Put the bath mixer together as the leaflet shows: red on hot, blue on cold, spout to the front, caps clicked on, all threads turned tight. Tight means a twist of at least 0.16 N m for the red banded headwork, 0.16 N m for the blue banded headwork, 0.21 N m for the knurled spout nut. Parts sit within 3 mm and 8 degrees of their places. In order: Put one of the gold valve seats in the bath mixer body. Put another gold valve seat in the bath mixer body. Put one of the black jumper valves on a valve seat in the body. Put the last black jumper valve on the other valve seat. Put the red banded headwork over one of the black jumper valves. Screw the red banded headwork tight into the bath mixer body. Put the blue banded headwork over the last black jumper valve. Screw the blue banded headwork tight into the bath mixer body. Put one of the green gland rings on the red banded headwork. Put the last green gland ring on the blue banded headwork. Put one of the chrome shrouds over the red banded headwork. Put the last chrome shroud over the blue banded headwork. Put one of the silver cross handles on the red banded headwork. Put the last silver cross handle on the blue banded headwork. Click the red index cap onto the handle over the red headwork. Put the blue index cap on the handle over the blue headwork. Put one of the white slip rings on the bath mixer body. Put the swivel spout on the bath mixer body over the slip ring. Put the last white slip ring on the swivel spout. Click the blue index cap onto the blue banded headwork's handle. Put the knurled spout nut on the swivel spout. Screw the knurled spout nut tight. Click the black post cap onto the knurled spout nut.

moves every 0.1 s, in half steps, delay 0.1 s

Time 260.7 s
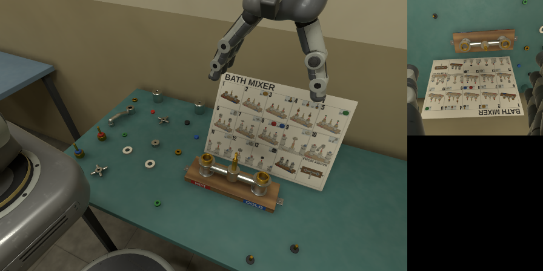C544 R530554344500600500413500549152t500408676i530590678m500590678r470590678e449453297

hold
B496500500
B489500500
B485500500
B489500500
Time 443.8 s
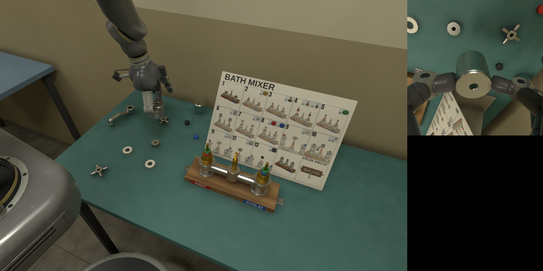C544 R464622409516598507511491599041t500465658i530597676m500529660r470595676e443471349

R540468423497544501500
R543468425498546499500
R548468424498546499500
R553470429497546501500
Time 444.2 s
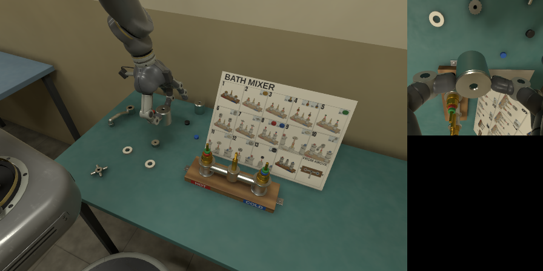C544 R473615391518598501545491589041t500465658i530597676m500529660r470595676e442464338

R557472433497546501500e514482460
R564474437498544499500
R570478440498544499500
R574482446498544499500
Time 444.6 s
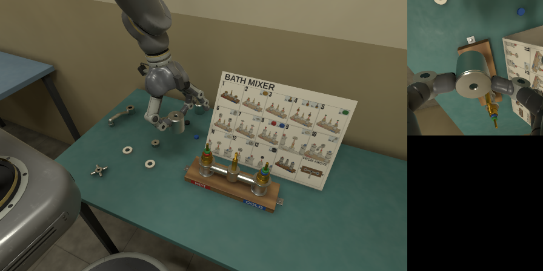C544 R486609376516599494573492568041t500465658i530597676m500529660r470595676e445461330

R580486452500542500500
R573494463500534500500
R562502474498526499500
R545508486498518499500
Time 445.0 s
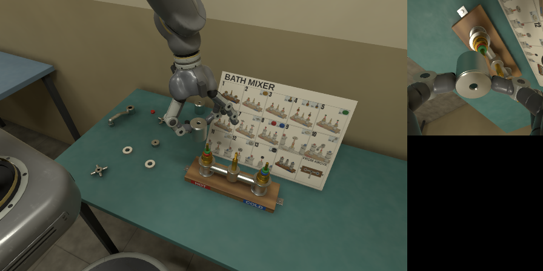C544 R502607366513599490590492544041t500465658i530597676m500529660r470595676e451462329

R526510495500510500500
R510506496
R503500499
hold
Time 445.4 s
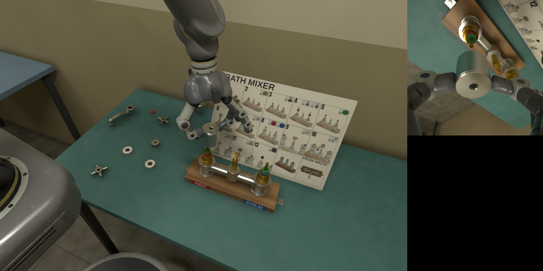C544 R507608365512599489592493537041t500465658i530597676m500529660r470595676e453464330

hold
R499508502
R499516504
R495524513501500498500
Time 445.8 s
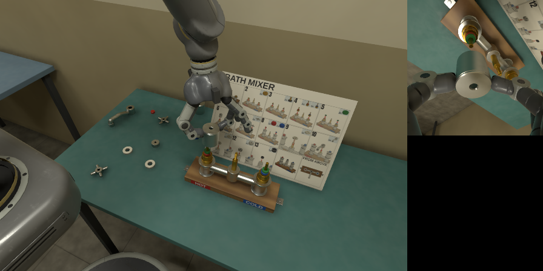C544 R507610365513599489592493538041t500465658i530597676m500529660r470595676e454464331

R492532520
R491534518499500497500
R493536512
R495540507
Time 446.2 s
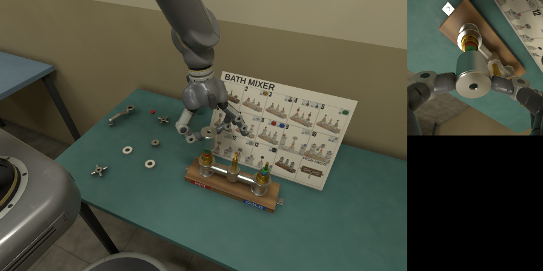C544 R506617369514598488592491538041t500465658i530597676m500529660r470595676e456469338

R499542502
R500536500
R500528500
R500520500
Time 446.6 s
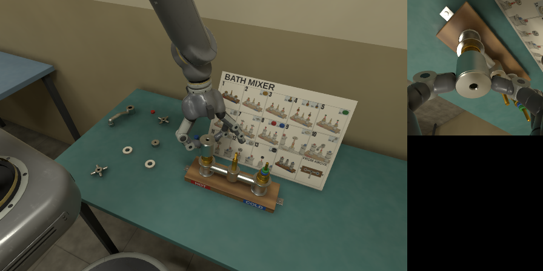C544 R506626369514598488592491537041t500465658i530597676m500529660r470595676e459473343

R501520498
R500524500
R500528500
R500524500
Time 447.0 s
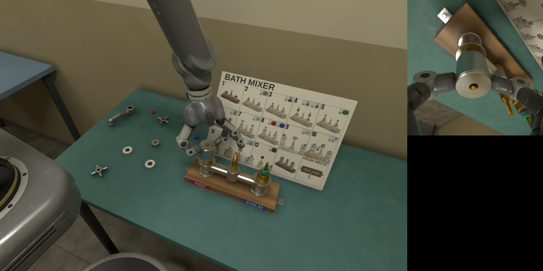C544 R506631369514598488592491538041t500465658i530597676m500529660r470595676e461477347

R500518500
hold
hold
hold
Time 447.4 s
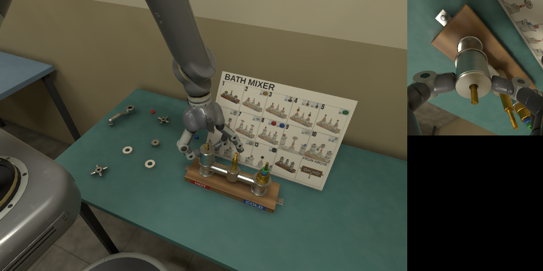C544 R506634369514598488592491538041t500465658i530597676m500529660r470595676e461478348

Rt500505498m500492498
Rt500502499m500497499
Rt500499500m500501500
Rt500498500m500502500
R500502500t500497501m500503500
Rt500496503m500504500
Rt500493508i500513492m500508507r500514493
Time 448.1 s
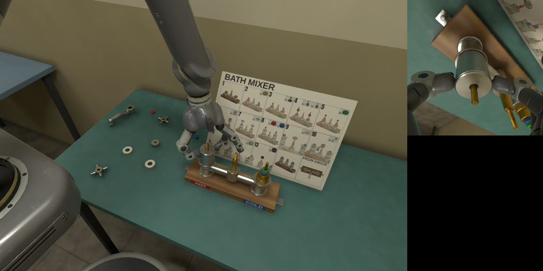C544 R506634369514598488592491538047t500462659i530597676m500533660r470595676e461479348

Rt500497506i500517490r500520489
Rt500499503i500516490m500504505r500522486
Ri500516489r500516489
Ri500512491r500511491
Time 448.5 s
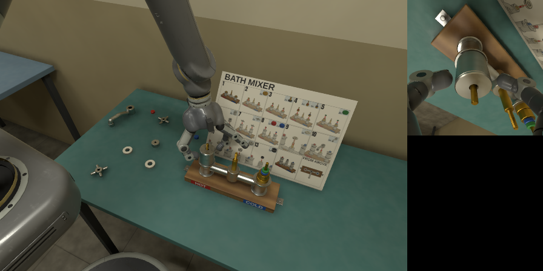C544 R506634369514598488592491538057t500458665i530615665m500539667r470617663e461479348

Ri500509493r500507494
Ri500504496
Rr500505496
Ri500502498
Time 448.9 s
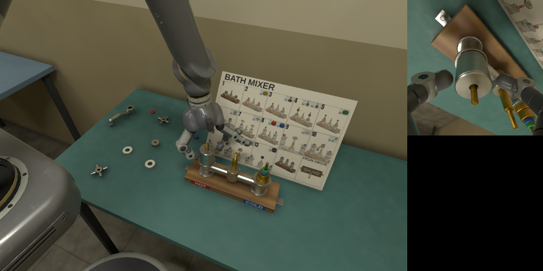C544 R506634369514598488592491538057t500459664i530621660m500539667r470621661e461479348

R498498499i500505496
R498488499r500501499
R500476500i500503497
R500460500t500500501
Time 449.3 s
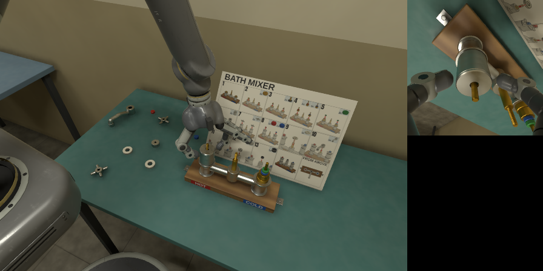C544 R505632369514598488592491537057t500459664i530625657m500539667r470625657e460477346

R496452500
R479450504500496500500
R458452509500492500500t500498503m500502503
R435460517500486500500e457466474
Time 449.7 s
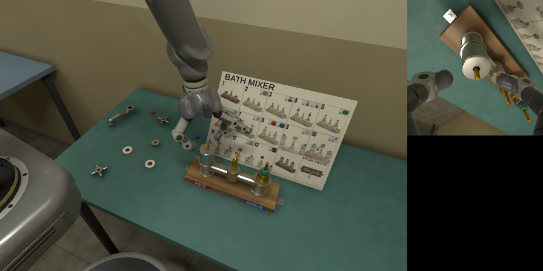C544 R501621370515598489591491540058t500459665i530625657m500540667r470625657e453469340

R416468526500480500500e454472481
R412478536498474499500
R416486543497468501500
R424496554499462502500
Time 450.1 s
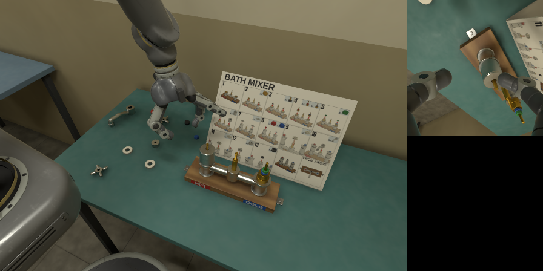C544 R482615378517598492581490558061t500456668i530625657m500541670r470625657e443464338

R435504560499456502500
R449512568499450502500
R466518575500448500500
R484522576500446500500
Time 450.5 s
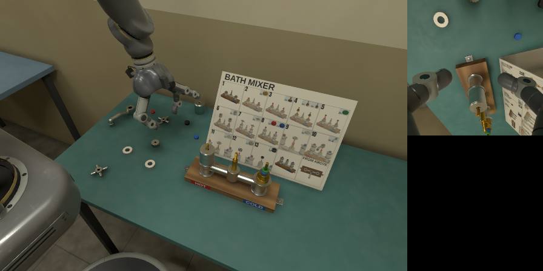C544 R471617391518598497558491581061t500457668i530625657m500541670r470625657e440465342

R499526577501444503500
R512526576501444503500
R522526574502446501500
R529528572502446501500
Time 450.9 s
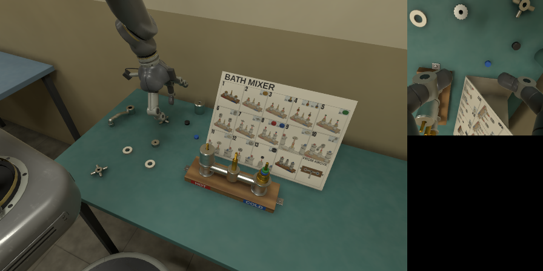C544 R472623411517598506514492599061t500457668i530625657m500541670r470625657e448475351

R534528570502446501500
R541526570502446501500
R543526569502448501500
R546526568503448499500
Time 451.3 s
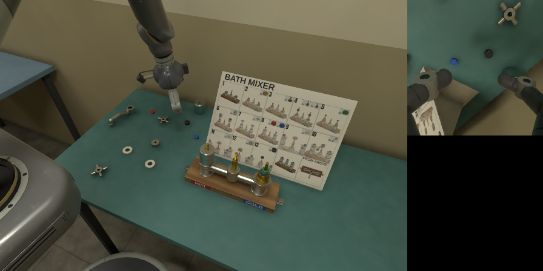C544 R480630427512599511472492596061t500457668i530625657m500541670r470625657e461486356

R547526566503446499500
R546526568502446501500
R547524566502446501500
R543524565503446499500
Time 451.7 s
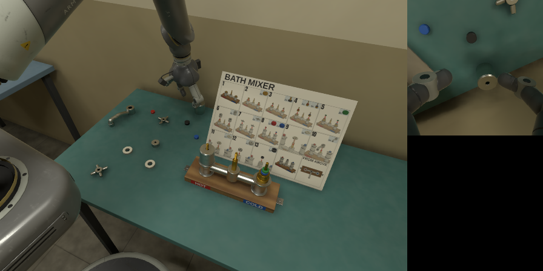C544 R489635440507599515439492579061t500457668i530625657m500541670r470625657e472497358

R538524565503446499500
R529524557502450501500
R521522545500458500500
R510518530503472499500
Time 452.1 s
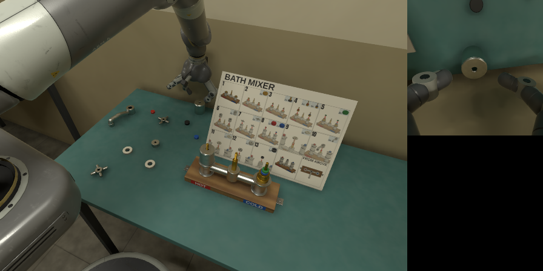C544 R497641454500599517411492546061t500457668i530625657m500541670r470625657e482519361

R500514517503484499500
R499508508
R501502503
hold
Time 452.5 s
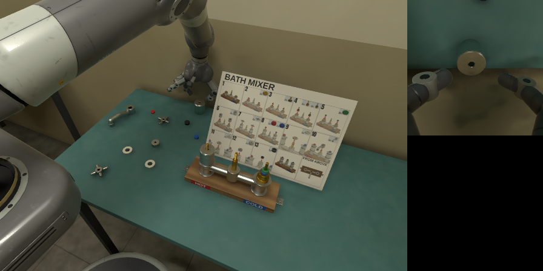C544 R497643457499598517408492539061t500457668i530625657m500541670r470625657e483522362

hold
R500506500
R500516500
R498528499
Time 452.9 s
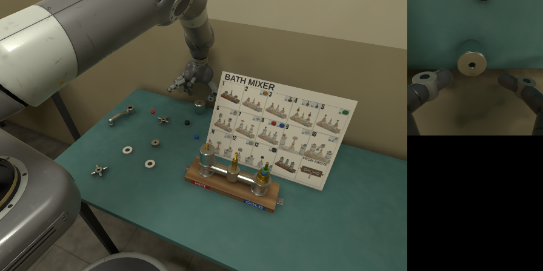C544 R497644457499598518408492539061t500457668i530625657m500541670r470625657e483522362

R498536499
R499538502
R499536502
R500528500
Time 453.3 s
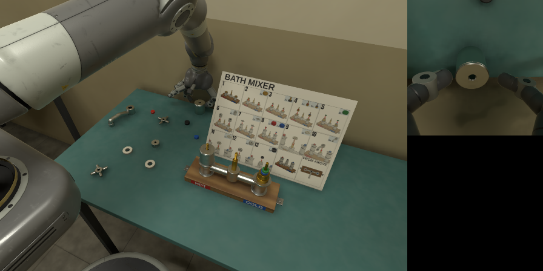C544 R497653457499598517408492539061t500457668i530625657m500541670r470625657e482529364

R501516498
R501506498
hold
R500500500
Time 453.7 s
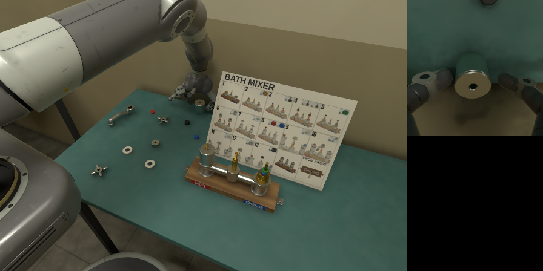C544 R497655457499598518408492539061t500457668i530625657m500541670r470625657e483531365

Rt500502498m500495494
Rt500506492m500495493
Rt500505492m500495493
Rm500496495
Rm500496497
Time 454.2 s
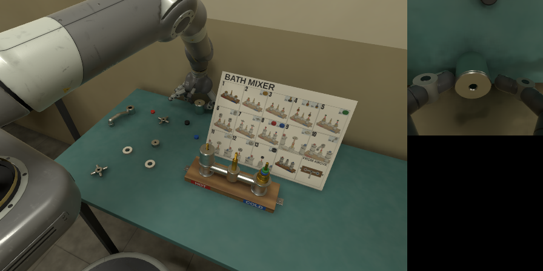C544 R497655457499598518408492539049t500462660i530625657m500535662r470625657e483531365

Rt500500498m500496498
Rt500501499m500495500
Rt500503500m500495500
Rt500504500m500499500
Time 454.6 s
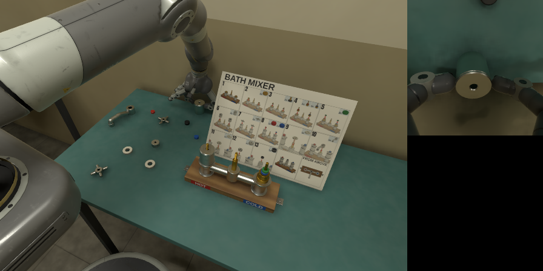C544 R497655457499598518408492539044t500463658i530625657m500530661r470625657e483531365

Rt500501502i500499501m500498499
Rt500503500i500494505m500493497r500496504
Rt500506499i500493506m500488495r500493506
Ri500493506m500488495r500493506
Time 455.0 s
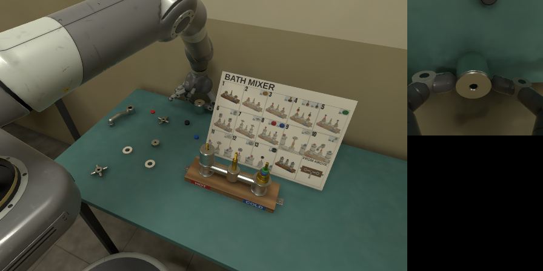C544 R497655457499598518408492539042t500464659i530622659m500530660r470623659e483530365

Rt500507497i500492506m500488496r500492506
Ri500492506m500489496r500492506
Ri500492506r500492506
Rt500507497i500492505r500492505
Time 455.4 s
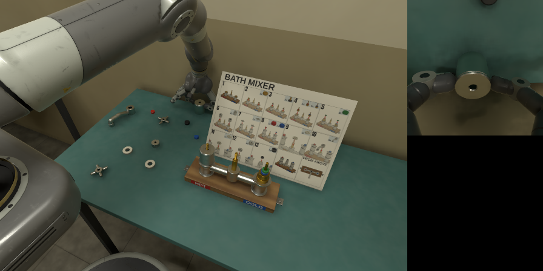C544 R497655457499598518408492539041t500464658i530612667m500529659r470612667e482531365

R500498500i500492505r500492505
R500494500i500492505r500493504
R500486500i500492504r500493504
R500480500
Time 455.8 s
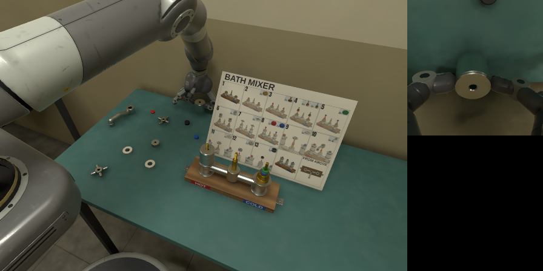C544 R497654457499598518408492539041t500464658i530602673m500529659r470604672e483529365

R498474495i500496502r500495503e506482490
R489466480500506500500i500495502m500489497r500496502
R479456466500512500500
R469454444500520500500
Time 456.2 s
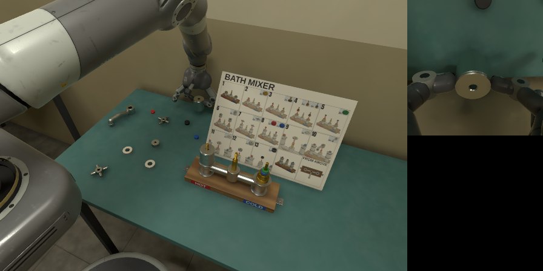C544 R495646453500598518410492543041t500464658i530596676m500529660r470598675e483520361

R460458428500528500500
R462464418497532501500t500507497m500489496r500498500
R464466414497534501500
R467468411499538502500
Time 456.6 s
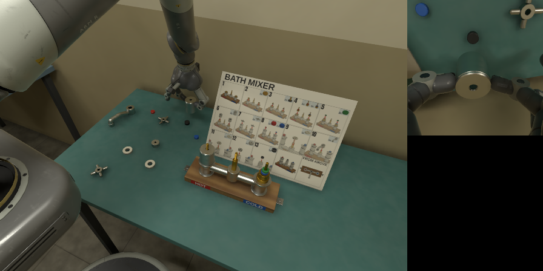C544 R486638435505598518423492564041t500465658i530595676m500529660r470596676e477499354

R471468413499538502500r500499501
R475468412497538501500
R480470412497540501500
R484470412497542501500
